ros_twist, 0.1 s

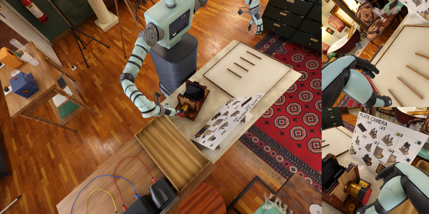R 486 -420 257, -40 46 -79, 90 34 -26, 47, tips 13 -1 104, 12 80 105, 5 37 63. L 455 344 246, 0 0 -100, -99 16 0, 50, tips 12 -7 104, 20 -70 106, 5 -70 105. Base. Camera 804 -579 1037, -43 13 -89, 64 75 -20

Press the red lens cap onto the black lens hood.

finished: true
